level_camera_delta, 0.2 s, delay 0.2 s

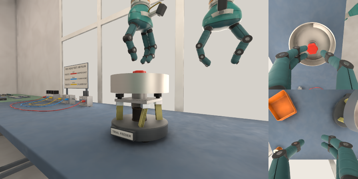R 243 -78 342, 0 100 0, -86 0 50, 46, tips 0 -33 145, 12 30 146, -12 30 146. L 20 -91 371, 1 100 0, -69 0 -72, 34, tips 0 28 144, 12 -23 145, -12 -23 145. Base. Camera 144, 0 2 100, 100 0 0

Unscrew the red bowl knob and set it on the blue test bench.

R500500500500500500502t500501500i500503500m500503500 L496529508501503500512t500504502i500492502m500492502
